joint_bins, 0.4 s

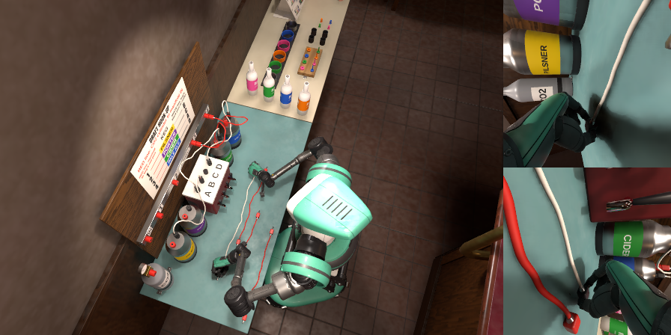R joints 25 57 -62 104 -11 -76 50, 435 -380 16, 1 -71 -71, 100 1 0, 6, tips 15 31 125, 16 61 126, 6 44 74, -10 40 65, -21 39 59. L joints 75 40 -123 102 16 -89 79, 433 276 15, -1 70 -72, -100 -2 0, 6, tips 15 -31 124, 16 -60 125, 6 -44 73, -10 -40 65, -21 -39 59. Torso joints 294. Base. Camera 108 473 1857, 18 -41 -89, -95 -32 -4

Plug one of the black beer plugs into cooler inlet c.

128 128 128 128 128 128 128 0 132 143 119 132 113 118 128 128 125 128 128 126 129 129 126 128 128 128 128 128 128 128 0 129 118 122 130 136 122 128 128 126 128 128 126 129 127 126 128 128 128 128
